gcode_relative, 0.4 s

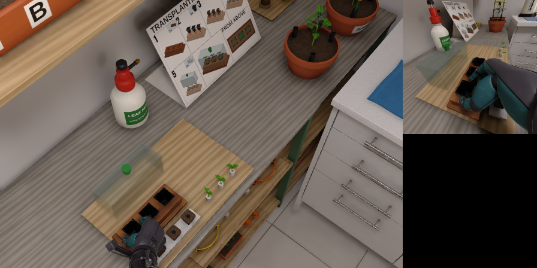R 796 -85 68, 65 -4 -76, -7 -100 0, 26, tips 15 17 122, 15 78 123, 6 36 84, -9 31 78, -18 32 69. Base. Camera 392 208 1240, 30 -46 -84, -83 -55 0

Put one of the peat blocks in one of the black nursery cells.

G91 G1 X-59.7 Y7.7 Z13.0 A0.1 B2.5 C-2.1 S28.8
M100 (middle) 0.0 -0.3 1.4
M100 (little) -0.2 -0.5 1.1
